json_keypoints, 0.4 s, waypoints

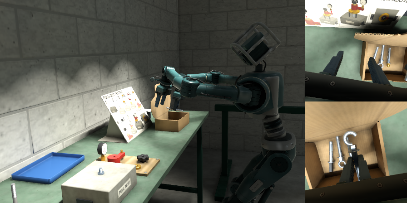R 553 -63 115, 27 0 -96, 0 -100 0, 12. L 579 144 184, 33 -5 -94, -11 -99 2, 59. Base. Camera -92 1714 509, 41 -90 -18, -91 -41 -4
{"right": {"points": [521.0, -62.6, 230.4, 553.3, -46.9, 114.8, 553.5, -78.9, 114.9]}, "left": {"points": [539.2, 150.0, 297.1, 575.0, 104.4, 184.8, 583.8, 182.9, 183.6]}, "base": [0.0, 0.0, 0.000]}

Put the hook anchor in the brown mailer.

{"right": {"points": [517.0, -70.2, 206.0, 549.3, -60.5, 90.4, 549.4, -80.5, 90.5]}, "left": {"points": [539.2, 149.8, 296.0, 574.9, 104.3, 183.8, 583.8, 182.7, 182.5]}, "base": [0.1, 0.1, 0.000]}
